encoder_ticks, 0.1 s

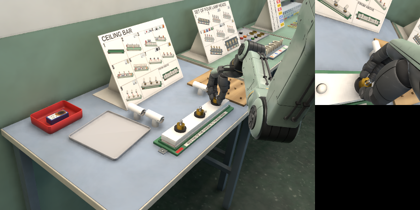R joints 60 15 88 15 -69 -24, 428 -476 69, 0 1 -100, 80 -60 -1, 17, tips 17 37 148, 31 72 149, 8 76 150, -13 49 75. Torso joints 729. Base. Camera 57 527 624, 47 -73 -50, -82 -57 7
2734,2218,3048,2217,1261,1773,17,17,37,148,31,72,149,8,76,150,-13,49,75,729,0,0,2048

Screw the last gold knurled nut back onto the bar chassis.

2695,2198,3078,2085,1285,1988,2,22,55,143,29,64,147,7,66,146,-13,49,72,729,0,0,2048
